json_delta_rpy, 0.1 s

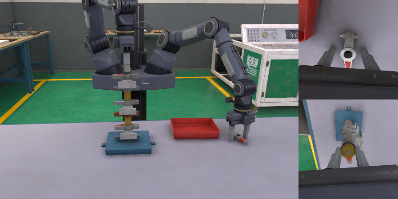R 570 -28 329, 0 0 -100, 99 13 0, 31. L 550 448 13, 0 -1 -100, -24 97 0, 62. Base. Camera 1557 -2 548, -94 6 -33, 6 100 0

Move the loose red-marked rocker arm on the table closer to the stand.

{"right": {"grip": 0.01}, "left": {"position": {"x": -0.5, "y": 0.2, "z": 0.2}, "rotation": {"roll": 0.0, "pitch": 0.0, "yaw": -0.2}, "grip": 0.20}}
